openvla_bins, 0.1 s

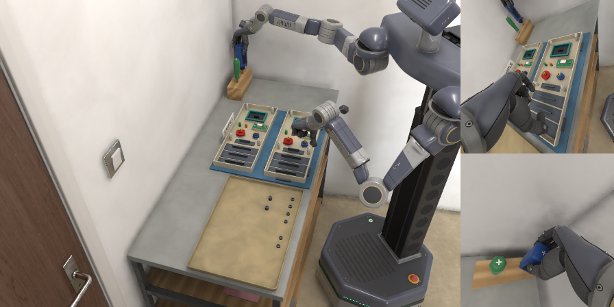R 47 -496 2104, -8 82 57, -65 -48 59, 37, tips 16 22 124, 21 74 125, 4 73 125, -13 72 121, -27 71 109. L 291 -50 1672, 5 75 66, 44 58 -69, 32, tips 16 -14 108, 16 -79 109, 7 -43 74, -10 -40 66, -22 -39 60. Base. Camera 1228, -5 -75 -66

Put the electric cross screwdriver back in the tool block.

128 127 129 128 141 138 60 128 128 128 128 128 128 128 128 128 128 128 128 128 128 128 128 128 128 128 128 128 85 128 128 128 128 128 128 128 128 128 128 128 128 128 128 128 128 128 128
